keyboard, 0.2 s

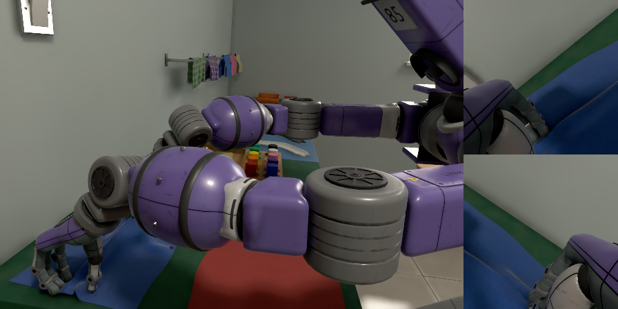R -184 342 663, -3 100 1, -98 -3 20, 0, tips 15 36 123, 21 47 125, 4 43 123, -13 47 122. L -233 369 469, -1 100 0, 97 1 -25, 35, tips 14 -16 125, 21 -65 125, 4 -67 126, -13 -62 122. Base. Camera 385, 2 29 96, 100 -6 0

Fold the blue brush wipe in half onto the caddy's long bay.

L> a2 f1 x16 index 0 3 0 middle 0 4 0 ring 0 4 0
